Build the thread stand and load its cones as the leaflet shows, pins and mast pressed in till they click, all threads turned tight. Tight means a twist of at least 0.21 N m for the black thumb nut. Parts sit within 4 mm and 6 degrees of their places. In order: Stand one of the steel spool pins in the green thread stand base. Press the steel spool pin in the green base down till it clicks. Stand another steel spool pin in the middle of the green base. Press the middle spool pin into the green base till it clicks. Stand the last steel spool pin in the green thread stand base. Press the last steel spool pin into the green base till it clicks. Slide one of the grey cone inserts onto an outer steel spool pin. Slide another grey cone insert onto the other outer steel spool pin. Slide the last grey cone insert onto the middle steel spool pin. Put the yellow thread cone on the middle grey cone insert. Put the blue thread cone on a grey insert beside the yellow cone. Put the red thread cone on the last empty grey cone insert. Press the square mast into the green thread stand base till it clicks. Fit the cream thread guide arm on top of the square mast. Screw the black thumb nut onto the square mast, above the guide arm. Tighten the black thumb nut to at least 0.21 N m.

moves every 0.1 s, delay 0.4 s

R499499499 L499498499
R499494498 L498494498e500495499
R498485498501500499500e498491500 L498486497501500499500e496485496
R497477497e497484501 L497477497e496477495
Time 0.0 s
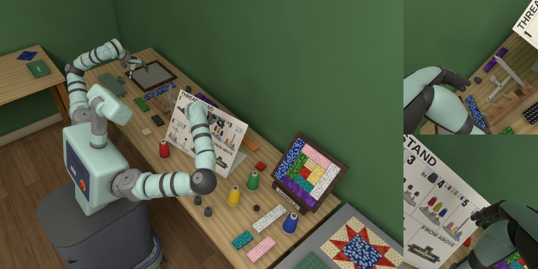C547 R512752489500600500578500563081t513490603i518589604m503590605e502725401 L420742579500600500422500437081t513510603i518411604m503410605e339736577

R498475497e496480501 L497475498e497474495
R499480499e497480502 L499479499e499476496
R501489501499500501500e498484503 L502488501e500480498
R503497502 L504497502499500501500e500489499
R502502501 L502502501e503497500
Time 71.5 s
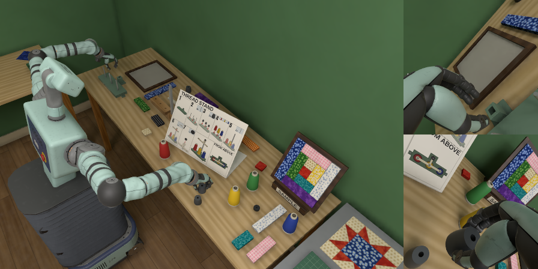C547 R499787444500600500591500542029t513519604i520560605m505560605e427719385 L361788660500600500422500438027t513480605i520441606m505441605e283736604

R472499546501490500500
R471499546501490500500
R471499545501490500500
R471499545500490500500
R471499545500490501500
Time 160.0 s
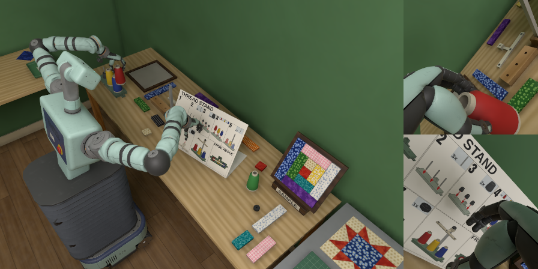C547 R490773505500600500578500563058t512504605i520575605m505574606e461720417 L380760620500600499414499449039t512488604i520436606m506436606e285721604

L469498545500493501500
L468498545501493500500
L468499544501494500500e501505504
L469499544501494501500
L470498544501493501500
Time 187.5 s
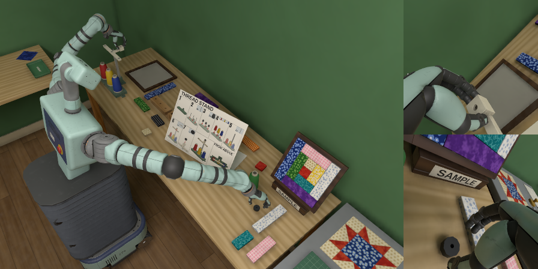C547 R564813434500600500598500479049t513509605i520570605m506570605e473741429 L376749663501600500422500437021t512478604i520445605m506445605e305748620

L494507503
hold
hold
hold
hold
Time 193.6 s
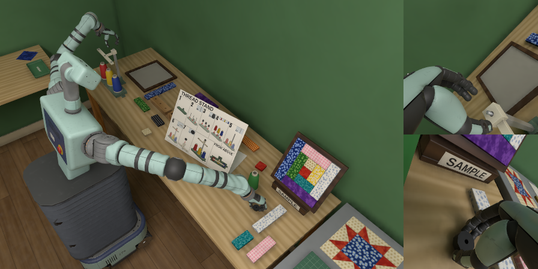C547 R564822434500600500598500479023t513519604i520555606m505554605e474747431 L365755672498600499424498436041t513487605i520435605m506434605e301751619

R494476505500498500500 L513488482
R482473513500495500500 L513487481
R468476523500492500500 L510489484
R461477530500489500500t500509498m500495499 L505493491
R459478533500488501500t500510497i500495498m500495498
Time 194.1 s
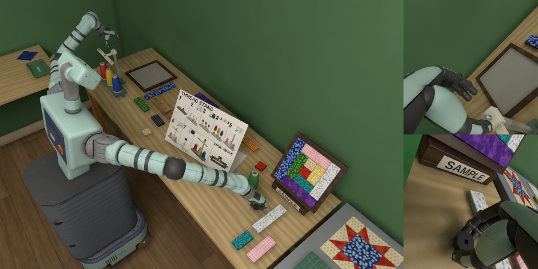C547 R563817435500600500598500480023t513519605i520555606m505554605e473743429 L368752669498600500424498436041t513487605i520435605m506434605e301749619

R458478533500489501500t500511497m500494498
R458479533501489501500
R459479532501488501500t500511498i499495499
R459479532500488501500
R459479532500488501500
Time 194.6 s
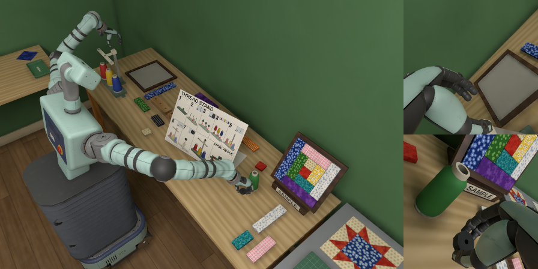C547 R544806451501600499600499499023t513519604i520555605m505554605e464728416 L371750665498600500424498436041t513487605i520435605m506434605e302747619

R459478533500488501500 L499499499
R459478533500488501500
R459479533501488501500
R460479533501489501500
R462478535500488501500
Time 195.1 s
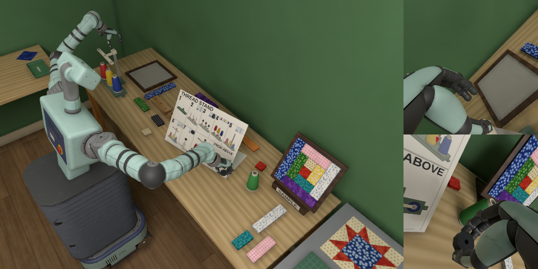C547 R522795469501600500598499521023t513519604i520555605m505554605e456726408 L371750664498600499424498436041t513487605i520435605m506434605e302747619

R465478538500488501500
R469477541500488501500e513490519
R472477542500488501500e514484525
R473477543500488501500e515484529
R474477543500489500500
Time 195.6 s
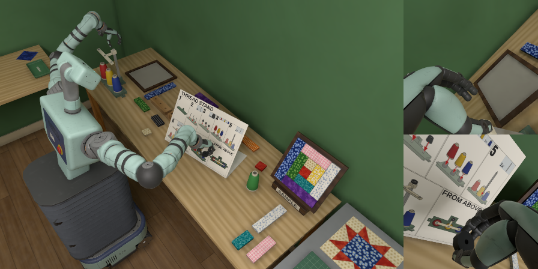C547 R502783488501600500591499541023t513520604i520555605m505554605e456724409 L371750664498600500424498436041t513487605i520435605m506434605e302747619

R475478543501489500500
R475478544501488500500
R475477543500488501500
R474477543500489501500
R475477543501489500500e504484539
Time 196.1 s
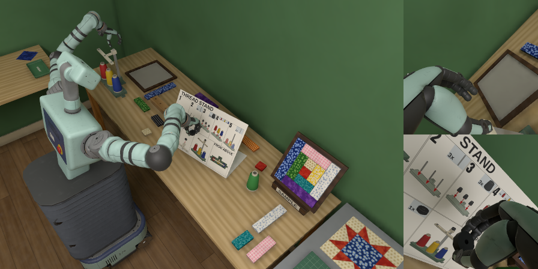C547 R487772512500600500580500560022t513520604i520555605m505554605e464716424 L371750665498600499424498436041t513487605i520435605m506434605e302747619

R475477543501488500500e501484540
R475478542501488500500
R477479540501489500500
R479481536501491500500
R484484527501493500500
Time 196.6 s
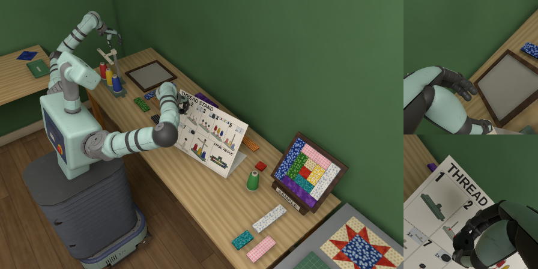C547 R474760537500600499565501576022t513520604i520555605m505554605e467707445 L371750665498600499424498436041t513487605i520435605m506434605e302747619

R489489517501495500500
R495494507501497500500
hold
R500499498
hold
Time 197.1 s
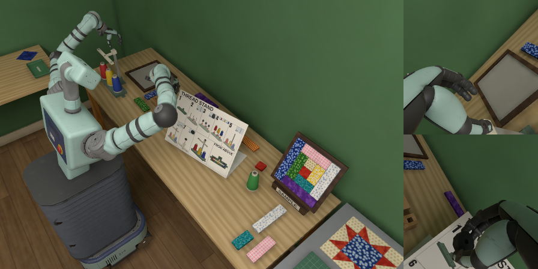C547 R464751555500600499552500585022t513520604i520555605m505554605e466703461 L371750665498600499424498436041t513487605i520435605m506434605e302747619

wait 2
R500499498
R501499497
R501499497
hold
R500499498
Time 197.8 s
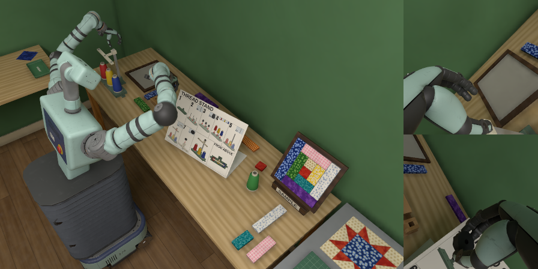C547 R463751555500600500551500586022t513520604i520555605m505554605e466703461 L371750665498600499424498436041t513487605i520435605m506434605e302747619

hold
B500502501
B502508508
B505519519
B508530530
B510541539
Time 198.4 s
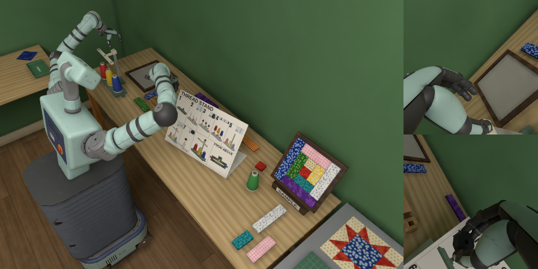C547 R464751555500600500551500586022t513520604i520555605m505554605e466703461 L371750665498600499424498436041t513487605i520435605m506434605e302747619

B512549548
B513556554
B513560559
B514563561
B514563561
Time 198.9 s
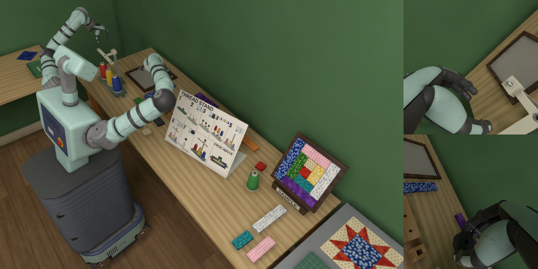C547 R447751586500600500540500592022t513520604i520555605m505554605e460703493 L341750683498600499432498427041t513487605i520435605m506434605e278747629

B513561559
L500498498 B512556555
B512550549
B510542542
B508533532
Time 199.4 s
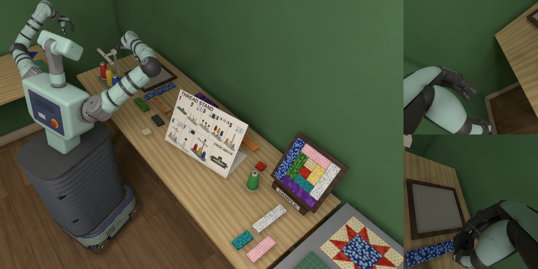C547 R404751636500600500518500598022t513520604i520555605m505554605e438703548 L278750707499600499450498413041t513487605i520435605m506434605e230747639

B505522522
B503511511
hold
hold
hold
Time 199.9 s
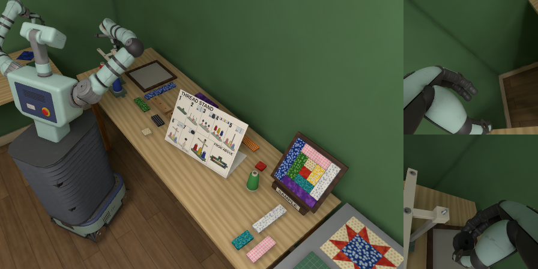C547 R371751661500600500504500600022t513520604i520555605m505554605e419703579 L237750714499600498463498407041t513487605i520435605m506434605e199747640

hold
hold
hold
hold
hold
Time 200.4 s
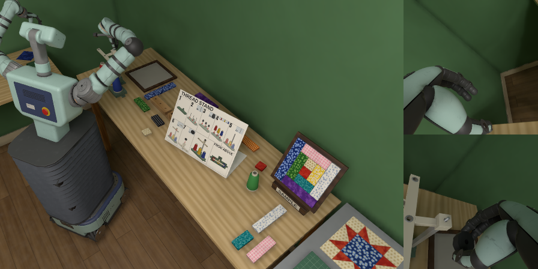C547 R371751661500600500504500600022t513520604i520555605m505554605e418703580 L237749713499600499464498407041t513487605i520435605m506434605e198747640

R497497506
R491496515
R487497522
R487499523500500500500
R491504515
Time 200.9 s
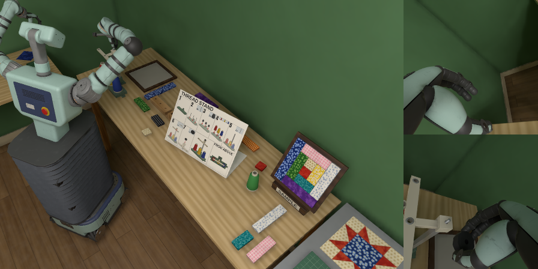C547 R370751663500600500504500600022t513520604i520555605m505554605e417703582 L237750713499600499464498407041t513487605i520435605m506434605e198747640

R497508505
R501505500
R501501498
hold
hold
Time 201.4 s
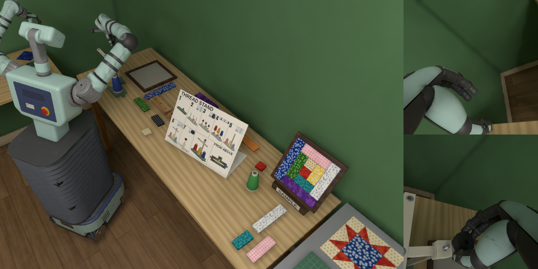C547 R365753673500600499504501600022t513520604i520555605m505554605e411704590 L236750714499600499464498407041t513487605i520435605m506434605e198747640

hold
hold
R501499498
R500502498
R499504498
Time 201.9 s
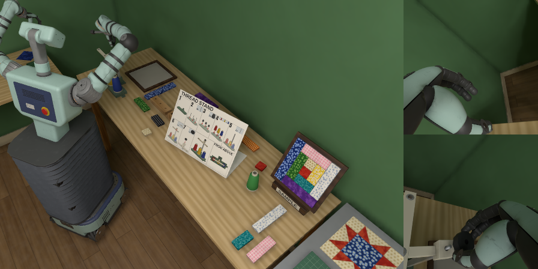C547 R365753673500600500504500600022t513520604i520555605m505554605e411705591 L236750713499600499464498407041t513487605i520435605m506434605e198747640

R499504499500500499500
R499504499
R500504498
R500504498
R501504498
R501504499
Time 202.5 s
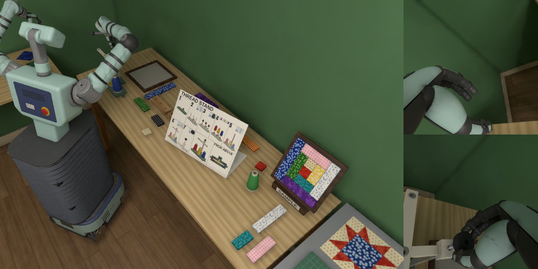C547 R364755673501600500504500600022t513520604i520555605m505554605e411705591 L237750713499600499464498407041t513487605i520435605m506434605e198747640

R501504499
R500504499
R500504498
hold
hold
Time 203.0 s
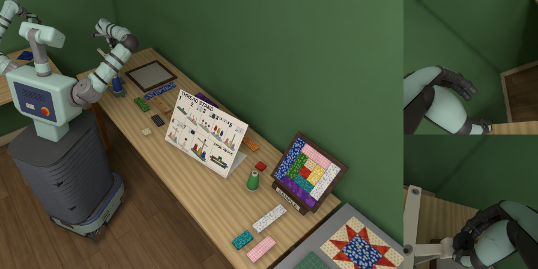C547 R364759673501600500504500600022t513520604i520555605m505554605e411706592 L237750713499600499464498407041t513487605i520435605m506434605e198747640

Rt501510498
Rt500505499i499498499m500497499
R500499500t500499500i500501500m500501500
R496498505
R492498511t500499500i500502500m500502500
R492499514501500499500t501500500i500503500m500503500
R495499514t502503499i500504500m500504500
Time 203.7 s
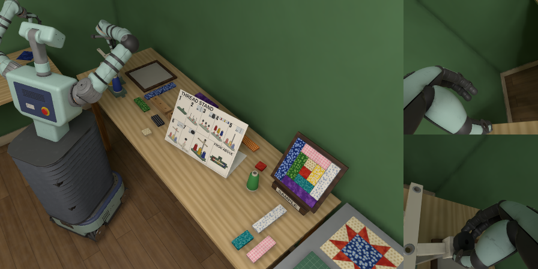C547 R364760673501600500504500600023t512519604i519555605m505554605e411707592 L237750713499600499464498407041t513487605i520435605m506434605e198747640

R500499513t501501499i500510500m500511500
R505499512
R511499508t497503500
R514499504t495506500
R516499500t491507500
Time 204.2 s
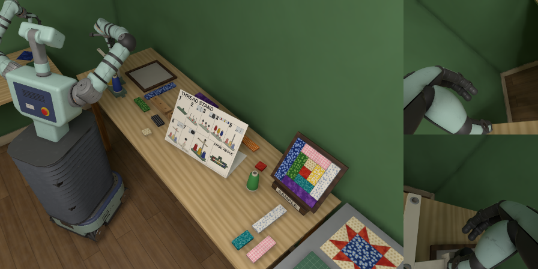C547 R361760678502600500504500600038t514508605i520559605m505558605e406708598 L236750713499600499464498407041t513487605i520435605m506434605e198747640

R516499496t489508500
R516499492t485507500
R514500489t481505501
R510500487t477502501 L504497498
R507500486t473498501
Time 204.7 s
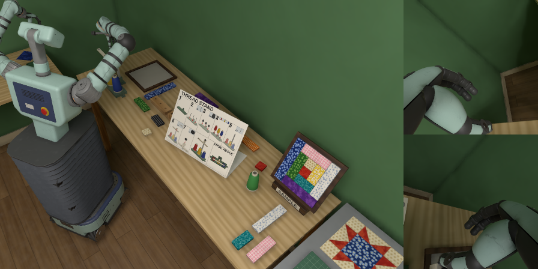C547 R364760681502600500504500600047t528508604i520567605m505567605e408709597 L236750713499600499464498407041t513487605i520435605m506434605e198747640

R503500488t471493500
R499500491t469492500
R495500498t472500497
R489499504t485502497
R488498508500499500500t506501501
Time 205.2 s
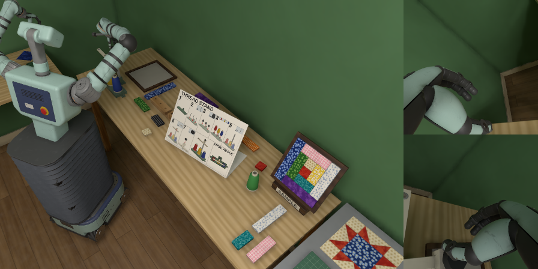C547 R365760676502600500505500600040t529514604i520567605m505567605e411708594 L236750713499600499464498407041t513487605i520435605m506434605e198747640

R492498509t513502502
R499497510t520507503
R503498511t521513502
R507500512t516519501
R511501510t507522499
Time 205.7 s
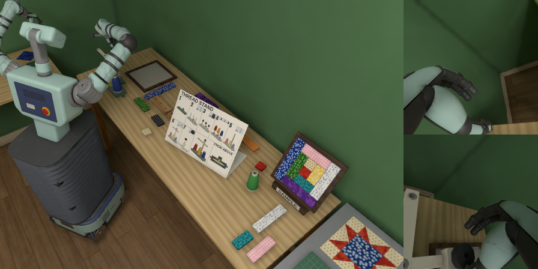C547 R362760677502600500504500600051t495503602i520567605m505567605e408708597 L237750713499600499464498407041t513487605i520435605m506434605e198747640

R514500503t500520499
R516499495t497512499
R513498488t495505500
R508499485t492498501
R502499485t490490502
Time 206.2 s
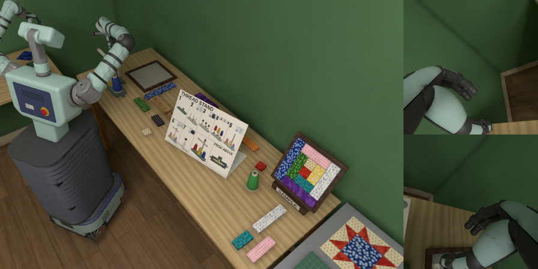C547 R363760682502600500504500600040t524515604i520567605m505567605e407709598 L236750714499600498464498407041t513487605i520435605m506434605e198747640

R498500485t488483503
R493500487t490476504
R489501489t493471504
R486501493t499466504
R486501496t505466503
